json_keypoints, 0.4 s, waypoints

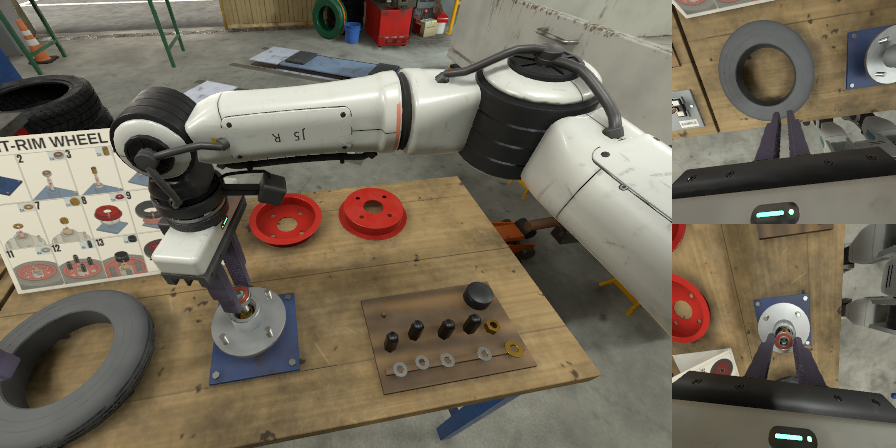R 404 94 971, 0 0 -100, -97 26 0, 34. L 331 359 998, 0 0 -100, 0 -100 0, 12. Base. Camera 149 -13 1362, 68 -11 -72, -16 -99 0
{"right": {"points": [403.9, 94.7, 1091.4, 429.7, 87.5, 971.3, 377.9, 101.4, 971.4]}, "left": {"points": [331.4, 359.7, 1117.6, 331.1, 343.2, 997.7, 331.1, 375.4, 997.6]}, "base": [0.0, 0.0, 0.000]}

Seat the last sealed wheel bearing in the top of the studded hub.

{"right": {"points": [403.7, 94.2, 1068.3, 424.4, 88.5, 948.4, 383.1, 99.5, 948.3]}, "left": {"points": [331.3, 359.5, 1117.7, 331.0, 343.2, 997.7, 331.0, 375.4, 997.7]}}
